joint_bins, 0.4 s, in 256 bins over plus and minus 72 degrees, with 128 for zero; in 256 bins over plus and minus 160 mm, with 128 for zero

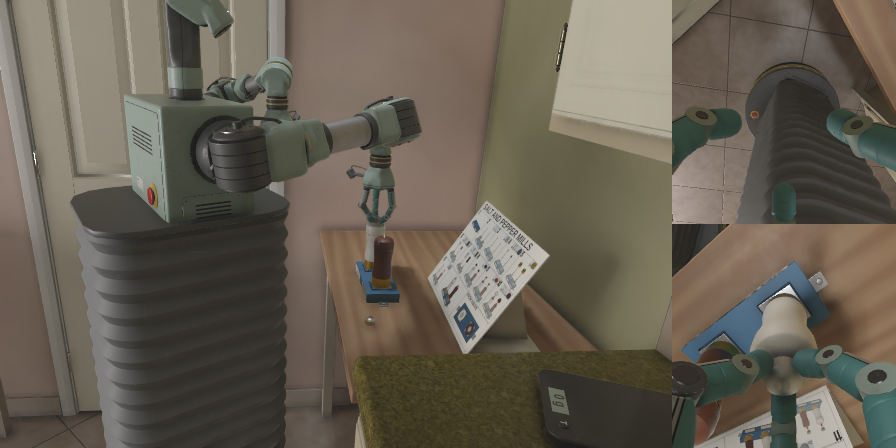R joints 99 1 -111 66 -99 89 -140, 562 33 185, -1 0 -100, 100 -9 -1, 18, tips 0 -17 146, 14 7 146, -16 9 146. L joints 97 51 -71 133 -118 132 3, 343 219 326, 0 0 -100, 82 -57 0, 65, tips 0 40 146, 35 -20 146, -35 -20 146. Torso joints 437. Base. Camera -282 -954 605, 55 77 -33, 82 -57 4

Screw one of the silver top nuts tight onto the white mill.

127 128 131 128 124 130 211 4 128 134 124 122 125 122 134 125 121 128 128 128 128 128 128 128 117 128 128 128 128 128 128 128 128 128 128 128 128 128
